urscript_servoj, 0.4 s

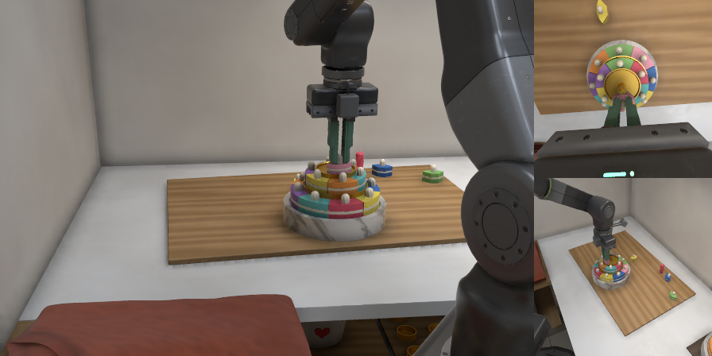R joints 28 35 90 0 55 17, 449 -281 141, 0 0 -100, -70 -71 0, 10. Torso joints 445. Base. Camera -46 599 462, 56 -76 -34, -80 -59 0
servoj([0.4877, 0.6027, 1.5639, -0.0015, 0.9678, 0.2898])
rq_move(232)
set_torso([0.445])
set_base([0.000, 0.000, 0.0000])

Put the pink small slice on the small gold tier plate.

servoj([0.4880, 0.6036, 1.5642, -0.0016, 0.9682, 0.2899])
rq_move(195)
set_base([0.000, 0.000, -0.0001])
